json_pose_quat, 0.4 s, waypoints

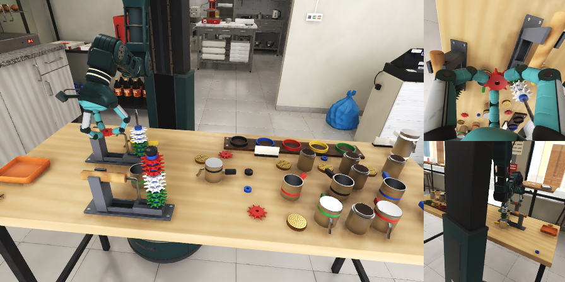R 471 101 161, 1 0 -100, -100 5 -1, 34, tips 0 -20 135, 24 14 136, -24 14 136. Base. Camera 967 594 521, -82 -27 -51, -33 94 3
{"arm": {"position": [0.471, 0.101, 0.161], "rotation": [0.002, -0.689, 0.725, -0.003], "gripper": 0.034, "thumb": [0.000, -0.020, 0.135], "index": [0.024, 0.014, 0.136], "middle": [-0.024, 0.014, 0.136]}, "base": [0.000, 0.000, 0.000]}

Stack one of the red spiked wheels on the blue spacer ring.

{"arm": {"position": [0.407, 0.132, 0.231], "rotation": [-0.002, -0.643, 0.766, -0.001], "gripper": 0.019, "thumb": [0.000, -0.019, 0.134], "index": [0.020, 0.012, 0.134], "middle": [-0.020, 0.012, 0.134]}}
